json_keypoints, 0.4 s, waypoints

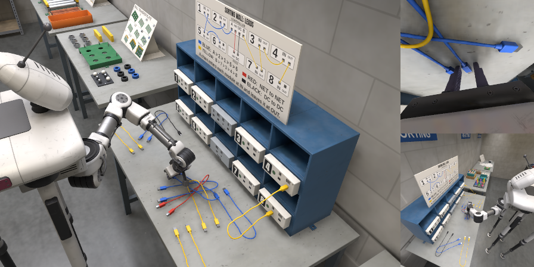R 616 93 15, -7 50 -86, -99 -13 0, 29. Base. Camera 153 -964 1173, 39 68 -62, 87 -50 0
{"arm": {"points": [624.2, 33.2, 119.0, 640.4, 96.2, 15.3, 592.1, 89.8, 15.3]}, "base": [0.0, 0.0, 0.000]}

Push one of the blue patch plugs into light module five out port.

{"arm": {"points": [623.9, 33.0, 118.3, 626.0, 94.0, 14.5, 606.1, 91.4, 14.5]}, "base": [0.3, -0.3, 0.000]}
